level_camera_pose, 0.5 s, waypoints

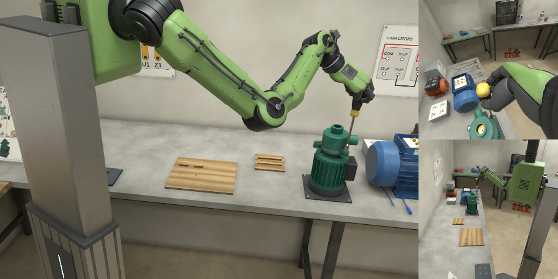R 464 387 1066, 38 79 49, 71 10 -70, 26, tips 14 27 124, 24 68 126, 6 67 125, -10 43 56. Base. Camera 767, 1 46 89, 100 -2 0
R616597516538579549571510430026t500500500i500500500m500500500r500500500 B500500500

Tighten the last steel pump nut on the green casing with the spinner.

R617597517518592535576510436034t500495500i500504500m500504500r500499501
